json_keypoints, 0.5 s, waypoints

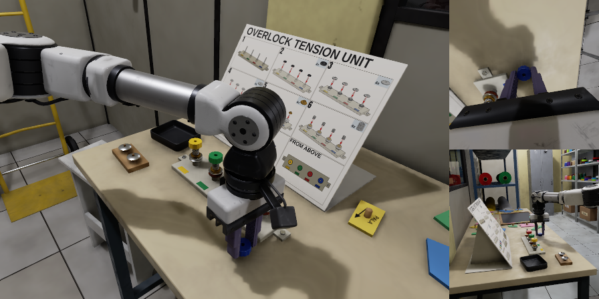R 718 -103 25, -1 0 -100, -100 -1 1, 28. Camera 478 -342 417, 54 65 -54, 78 -62 3
{"arm": {"points": [718.6, -102.7, 145.1, 741.7, -102.4, 24.9, 694.1, -102.7, 25.2]}}

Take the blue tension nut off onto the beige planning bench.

{"arm": {"points": [718.4, -102.6, 138.6, 738.2, -102.3, 18.5, 697.5, -102.6, 18.7]}}
